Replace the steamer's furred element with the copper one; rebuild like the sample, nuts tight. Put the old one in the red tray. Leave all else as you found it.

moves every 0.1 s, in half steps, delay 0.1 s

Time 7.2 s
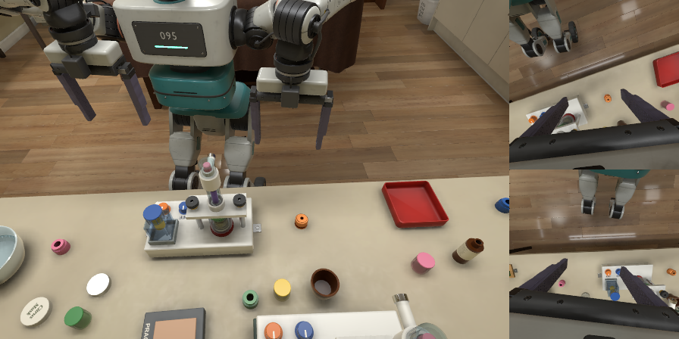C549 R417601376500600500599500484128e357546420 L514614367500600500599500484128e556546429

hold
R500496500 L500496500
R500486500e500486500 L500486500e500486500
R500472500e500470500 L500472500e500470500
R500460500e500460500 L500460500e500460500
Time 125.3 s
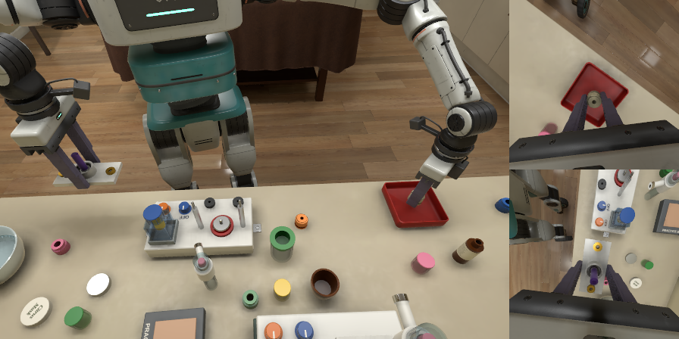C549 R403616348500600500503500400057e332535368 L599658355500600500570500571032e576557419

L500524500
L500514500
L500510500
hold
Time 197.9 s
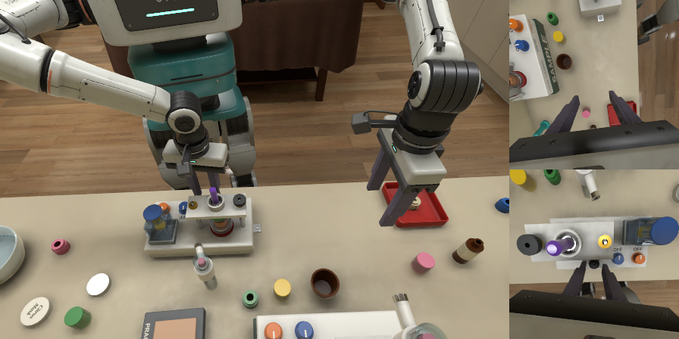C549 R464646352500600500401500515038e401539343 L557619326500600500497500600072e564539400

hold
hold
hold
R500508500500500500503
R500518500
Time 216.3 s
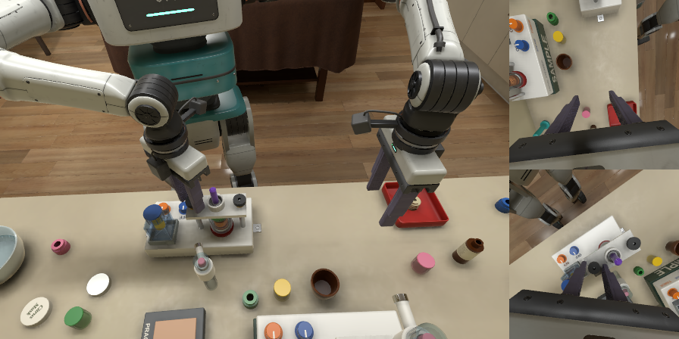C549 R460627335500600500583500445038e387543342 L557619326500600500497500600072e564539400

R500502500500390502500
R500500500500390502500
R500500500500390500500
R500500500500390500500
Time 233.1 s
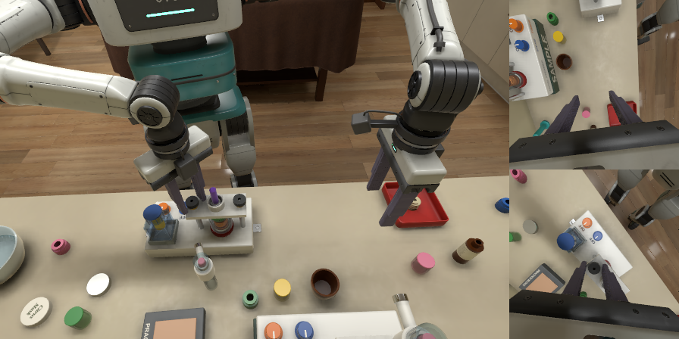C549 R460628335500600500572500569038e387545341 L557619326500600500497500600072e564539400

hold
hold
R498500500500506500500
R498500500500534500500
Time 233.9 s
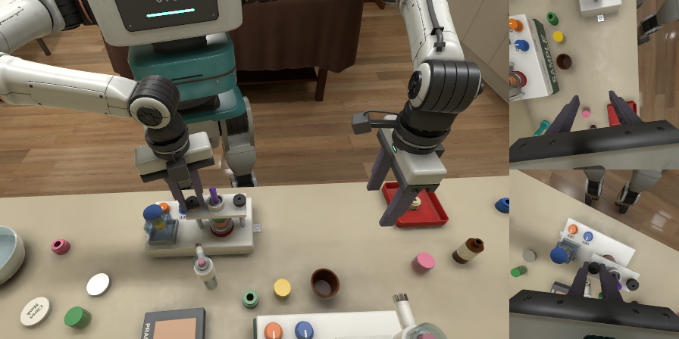C549 R460628335500600500598500521027e387545341 L557619326500600500497500600072e564539400

R500500500500610500500
R500500500500610500500
R500500500500610500500
R500500500500610500500e500488502
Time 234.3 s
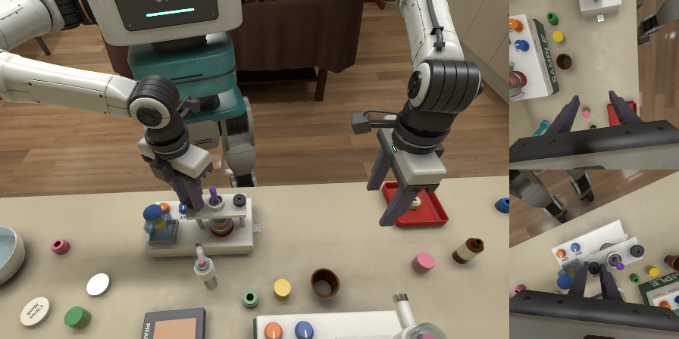C549 R460628335500600500581500442027e387544341 L557619326500600500497500600072e564539400

R500500500500610500500
R500500500500610500500
R500500498500610500500
R500500498500610500500
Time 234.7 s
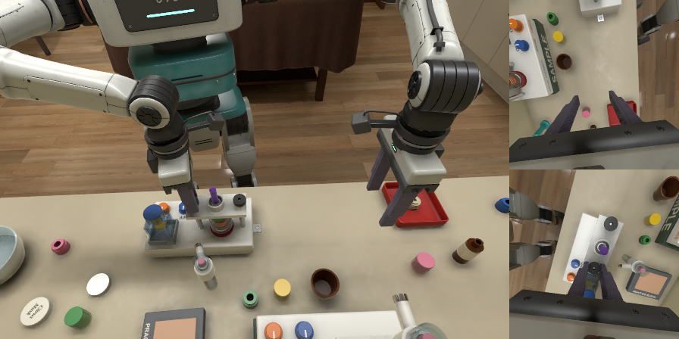C549 R460628335500600500512500401027e388542342 L557619326500600500497500600072e564539400

R500500498500610500500
R500500498500610500500e504486500
R500500498500610500500
R500500498500612500500
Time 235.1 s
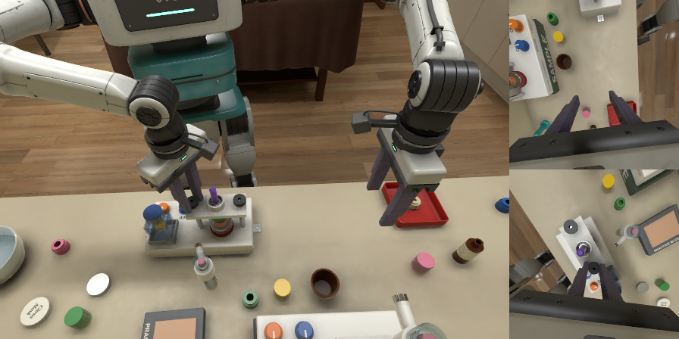C549 R460628335500600500435500424027e388540342 L557619326500600500497500600072e564539400

R500500498500612500500
R500500498500610500500
R500500498500610500500e506484502
R500500498500612500500
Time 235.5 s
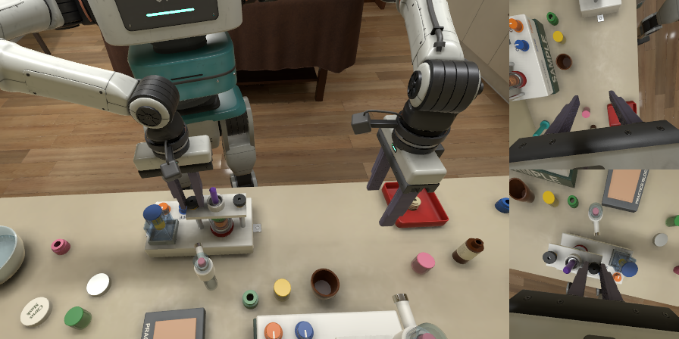C549 R460628335500600500400500497027e389538342 L557619326500600500497500600072e564539400

R500500500500612500500
R500500500500612500500
R500500500500610500500
R500500500500592500490
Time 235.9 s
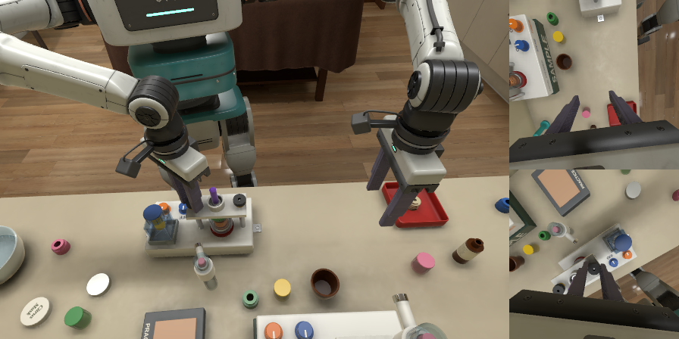C549 R460628335500600500430500571028e390535343 L557619326500600500497500600072e564539400

R502500500500568500490
R500500500500548500490
R500500498500532500500
R500500500500520500500
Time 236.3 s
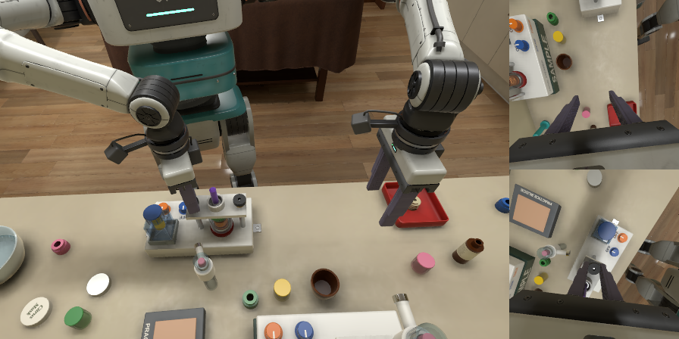C549 R460628335500600500468500595027e391533343 L557619326500600500497500600072e564539400

R502500500500514500500
hold
hold
R500500498500502500511
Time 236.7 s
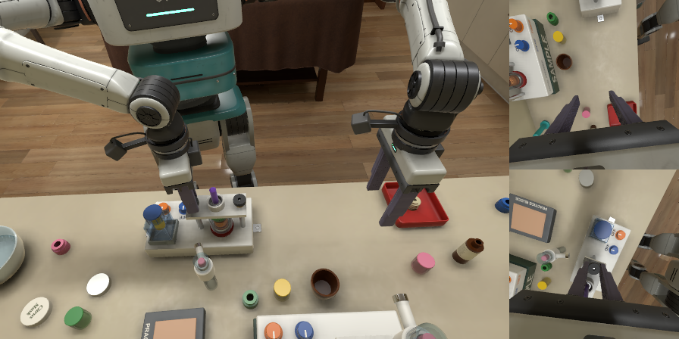C549 R460628335500600500475500597027e391533343 L557619326500600500497500600072e564539400

hold
hold
hold
R500498502
R500486502
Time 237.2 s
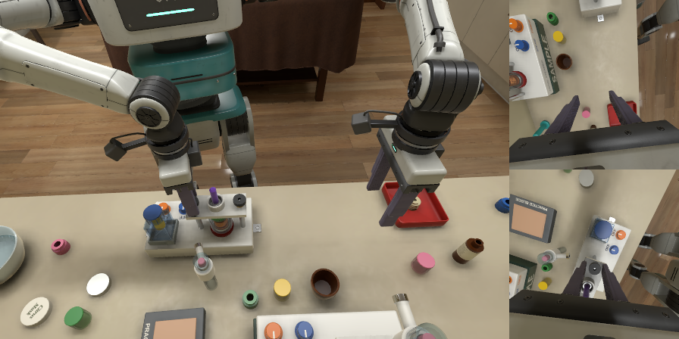C549 R460628335500600500476500597038e391533343 L557619326500600500497500600072e564539400

R500474500500498500500
R500466496500488500500
R502466492500474500500
R504474484500448500500e500494502
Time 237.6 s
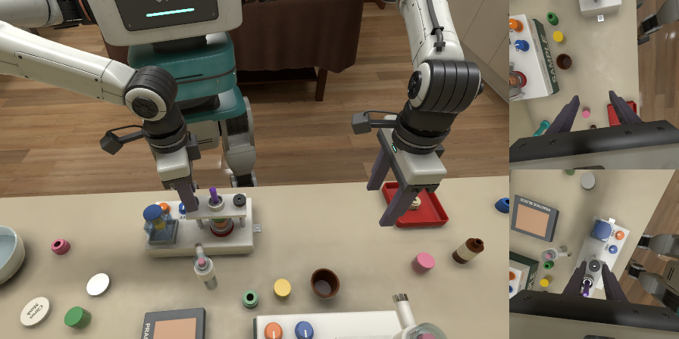C549 R460623335500600500472500596038e390531344 L557619326500600500497500600072e564539400

R507484476500422500500e502504498
R507490474500408500500
R505496476500400500500
R505498476500396500500
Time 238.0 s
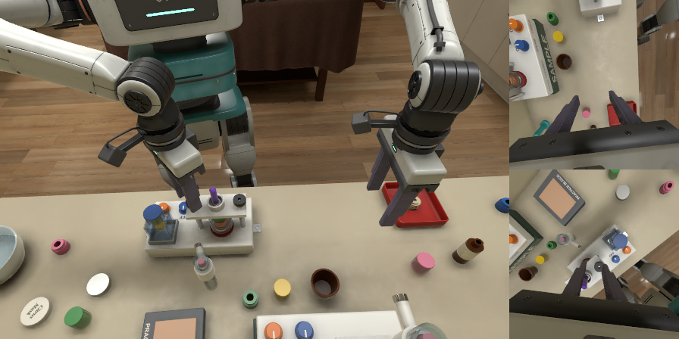C549 R462619330500600500428500569038e390531344 L557619326500600500497500600072e564539400

R507498478500396500500
R507498478498396500500
R505498478498396500500
R505500480500396500500
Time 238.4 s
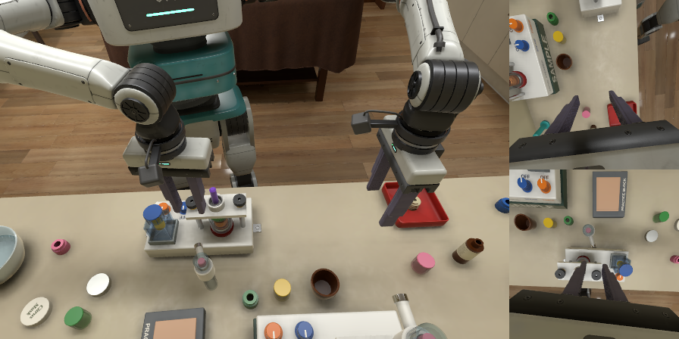C549 R463618325500600500400500497038e391536343 L557619326500600500497500600072e564539400

R507502480500396500500
R507500480500396500500
R505500480500396500500e508506500
R505502480500396500500
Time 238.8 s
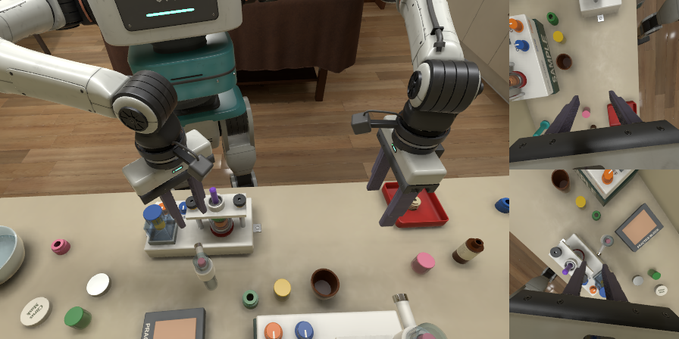C549 R464618321500600500431500427038e393540342 L557619326500600500497500600072e564539400

R505502480500396500500
R507502480500396500500
R507502480500396498500
R505502480500396500500
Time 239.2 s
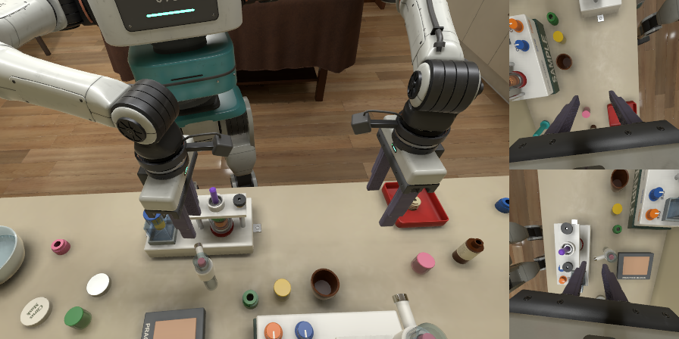C549 R465619316500600500503500400038e395542342 L557619326500600500497500600072e564539400

R505504480500396500500
R505506478500396500500
R505506478500398500500
R507506478500398500500
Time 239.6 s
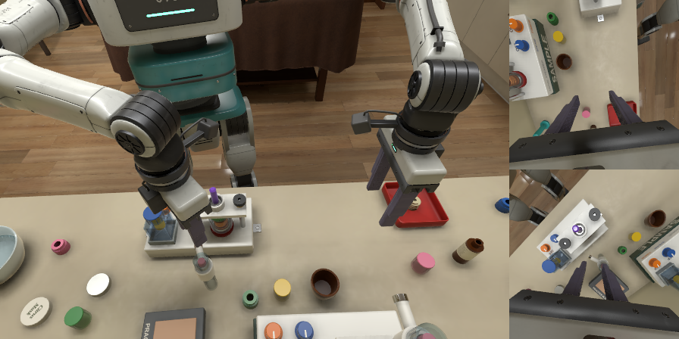C549 R466619312500600501573501432038e398545342 L557619326500600500497500600072e564539400

R507508476498398500500
R507510476498402500500
R505512478500412500500
R505514482500434500500
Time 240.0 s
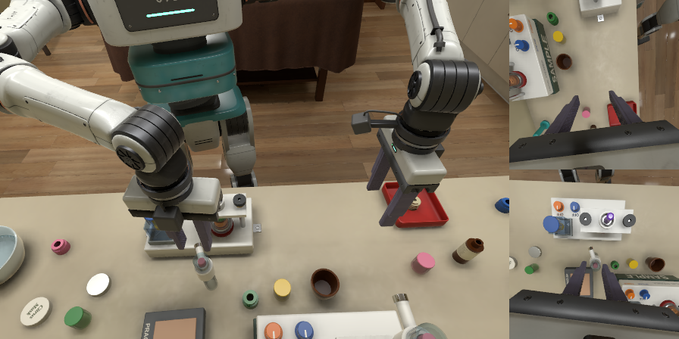C549 R468621307500600500600500500038e402548342 L557619326500600500497500600072e564539400

R504516486500456500500
R502516492500476500500
R500514498
R500508498
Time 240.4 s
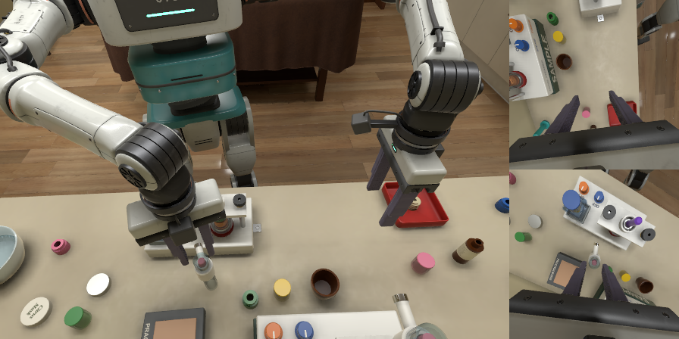C549 R468624304500600501593500537038e405551343 L557619326500600500497500600072e564539400

hold
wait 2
R500500500500500500522
hold
hold
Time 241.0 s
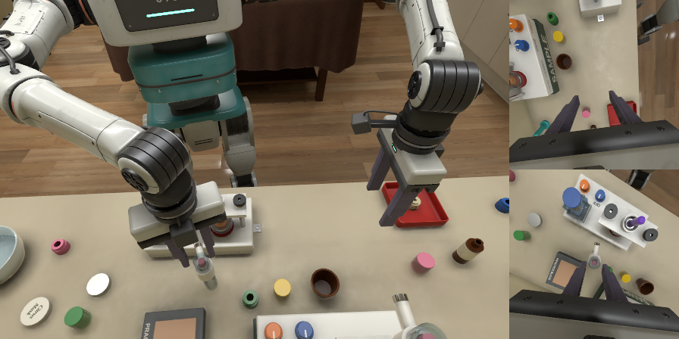C549 R468626304500600500593500537038e405551343 L557619326500600500497500600072e564539400

hold
hold
hold
R500506500
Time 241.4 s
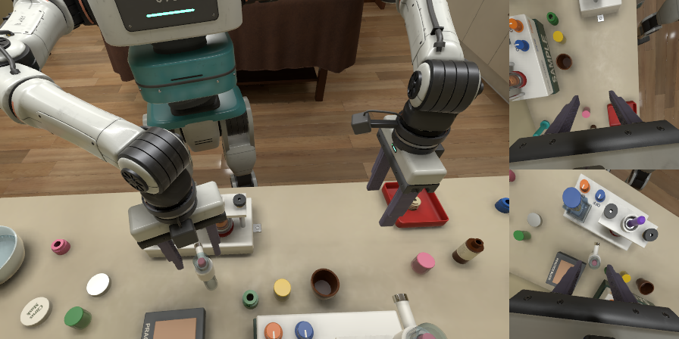C549 R468626304500600500593500537060e405551343 L557619326500600500497500600072e564539400

R500518502
R500540502
R500562500
R500568500
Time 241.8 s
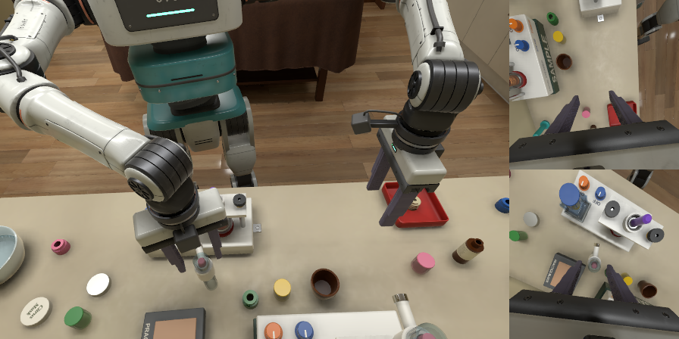C549 R468632304500600501593500537060e405554343 L557619326500600500497500600072e564539400

R498556500
R500538500498500498500
R502524500
R500512500
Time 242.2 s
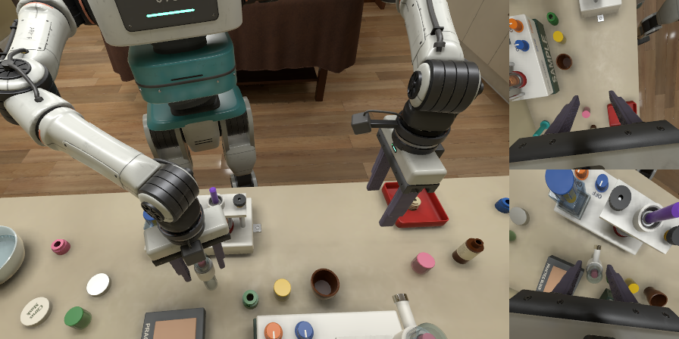C549 R468643304500600500593500537060e406560344 L557619326500600500497500600072e564539400

hold
R500500500
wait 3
R500500498500500500474
hold
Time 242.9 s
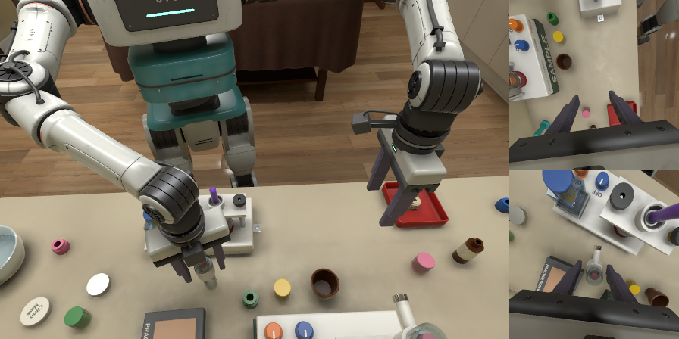C549 R468644304500600500593500537060e406561344 L557619326500600500497500600072e564539400

hold
hold
hold
hold
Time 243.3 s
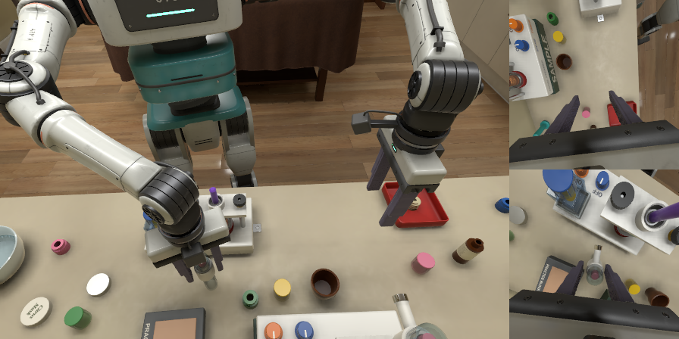C549 R468644304500600500593500537040e406561344 L557619326500600500497500600072e564539400

R500500500500500500494
hold
R500496500
R500486500
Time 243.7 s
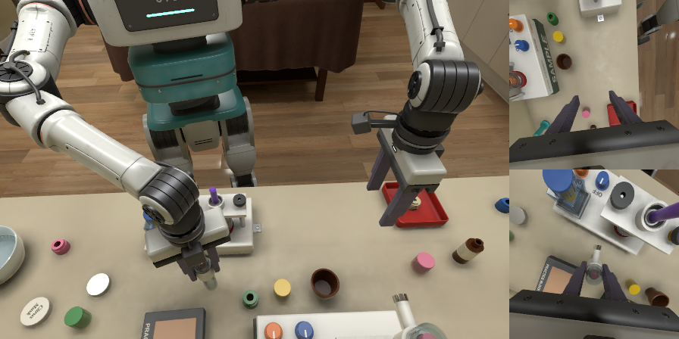C549 R468644304500600500593500537037e406561344 L557619326500600500497500600072e564539400

R500468500
R500448502
R500430504500502502500
R502414510502506502500e494446498
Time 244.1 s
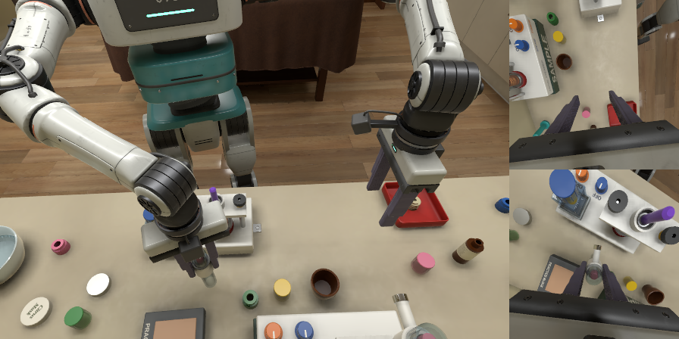C549 R468637304500600500593500537037e405557343 L557619326500600500497500600072e564539400

R503406518502508500500
R503404526500512500500
R505410534500514500500
R507412540502516500500
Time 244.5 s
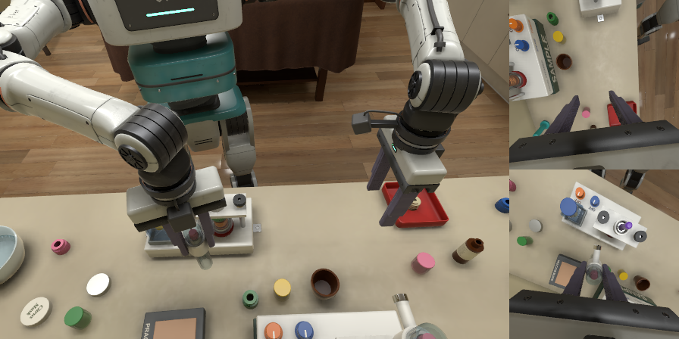C549 R469617307500600500595500531037e402546343 L557619326500600500497500600072e564539400

R509418548502518500500
R508422554500520500500
R508428560502520500500
R510434564502518500500
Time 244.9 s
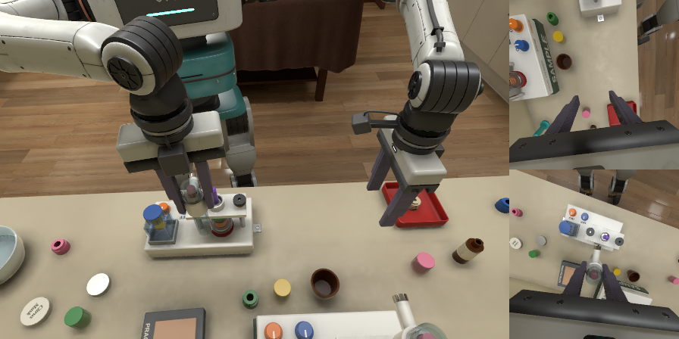C549 R471599318500600499598500518037e400535344 L557619326500600500497500600072e564539400

R510452564502516502500
R508470558500512500500
R507492544500508500500
R505512528502504500500
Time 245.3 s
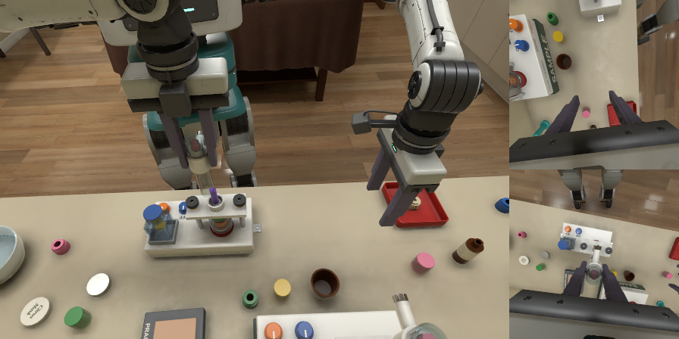C549 R473588331500600499600500505037e399529345 L557619326500600500497500600072e564539400

R504522516502502500500
R502520506
R500510500
hold
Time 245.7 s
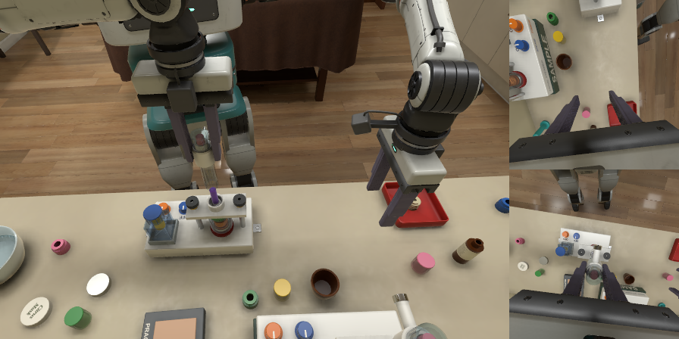C549 R473591336500600500600500503037e399530345 L557619326500600500497500600072e564539400

R500502500
hold
R500500500
hold
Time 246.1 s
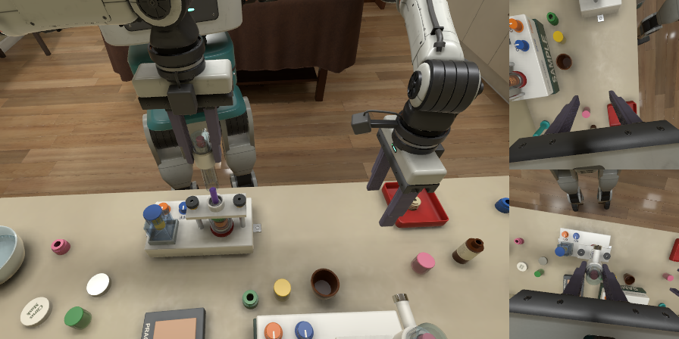C549 R473592335500600500600500503037e399530345 L557619326500600500497500600072e564539400

hold
R500512500
R500526500
R500538498
R500544498
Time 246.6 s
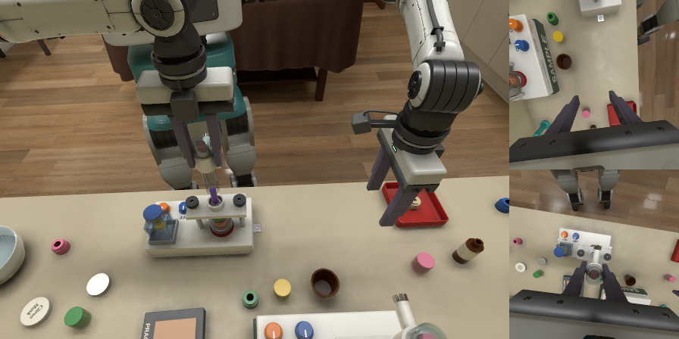C549 R473596335500600500600500503037e399532345 L557619326500600500497500600072e564539400

R500546500
R500542500
R500532500e500508498
R500522500
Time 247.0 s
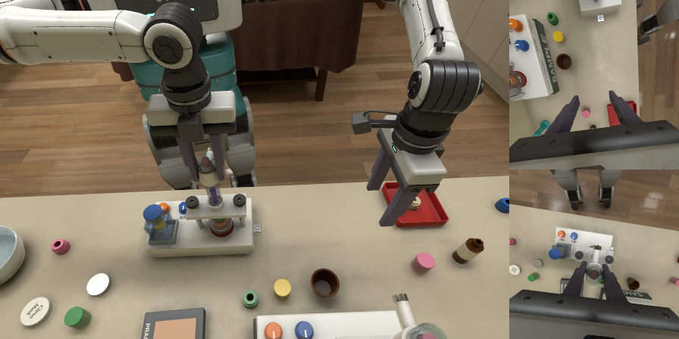C549 R473605335500600500600500503037e399536343 L557619326500600500497500600072e564539400

R500514500
R500512500
R500508500
hold
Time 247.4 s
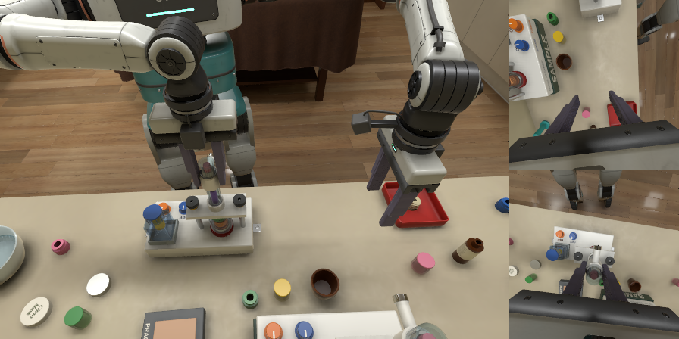C549 R473608335500600500600500503037e399537343 L557619326500600500497500600072e564539400

hold
R500504500500500500533
R500502500
hold
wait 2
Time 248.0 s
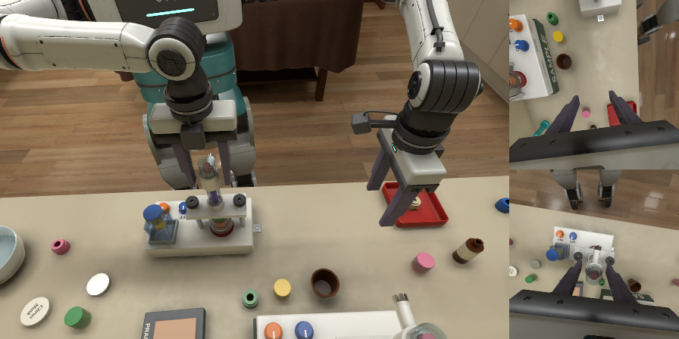C549 R473609335500600500600500503068e399537343 L557619326500600500497500600072e564539400

hold
R500492500
R500476500
R498450502
R496424504
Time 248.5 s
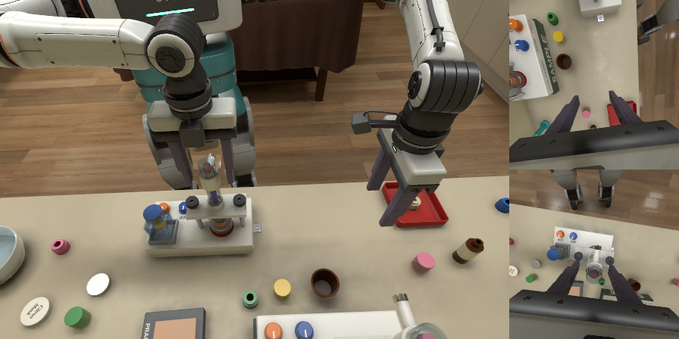C549 R473606335500600500600500503070e399536343 L557619326500600500497500600072e564539400

R488412512
R475414523
R461434539
R449460551
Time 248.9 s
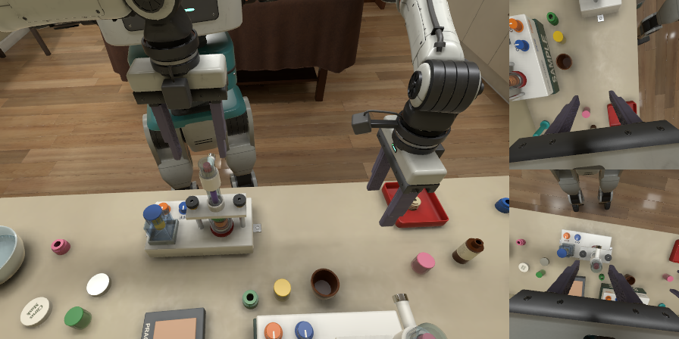C549 R471589338500600500600500503070e396528345 L557619326500600500497500600072e564539400

R447484550
R455498543
R469504531e472494503
R481504519e484494504
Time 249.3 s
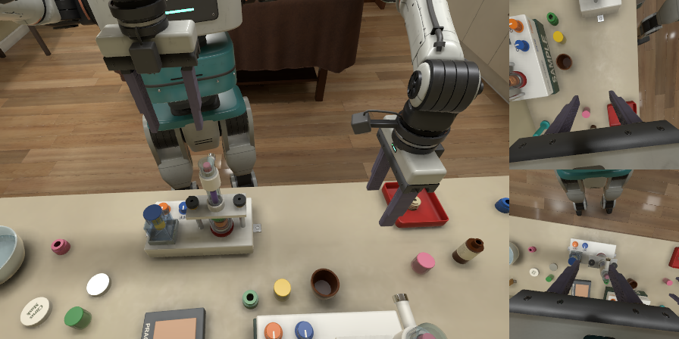C549 R460583348500600499600500503070e385525346 L557619326500600500497500600072e564539400

R492502510
hold
R500500500
hold
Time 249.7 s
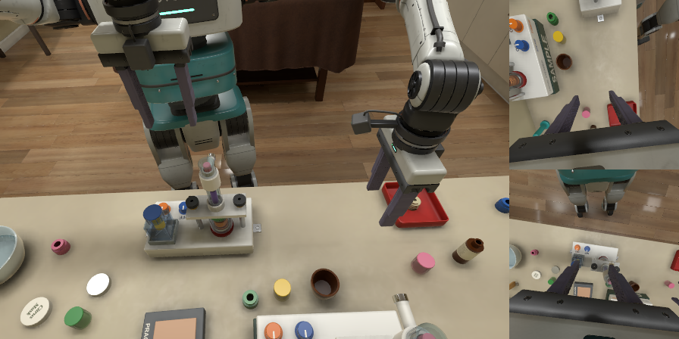C549 R457584351500600500600500503070e383524346 L557619326500600500497500600072e564539400

hold
hold
hold
hold
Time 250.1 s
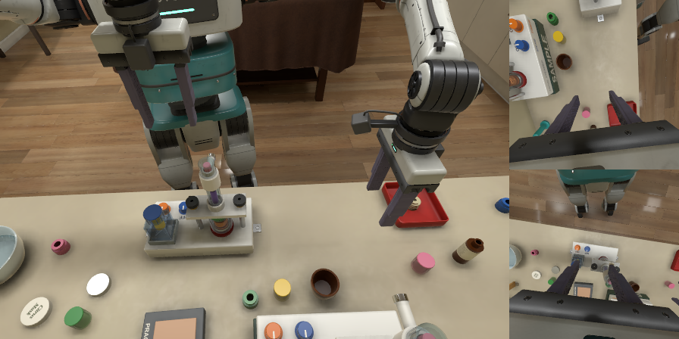C549 R457584351500600500600500503070e383524346 L557619326500600500497500600072e564539400

hold
hold
hold
hold
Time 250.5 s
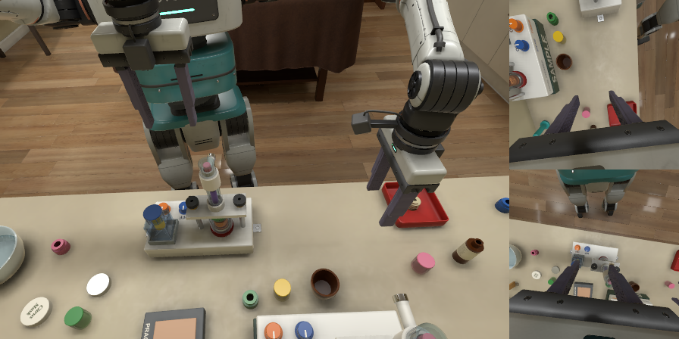C549 R457584351500600500600500503070e383524346 L557619326500600500497500600072e564539400

done
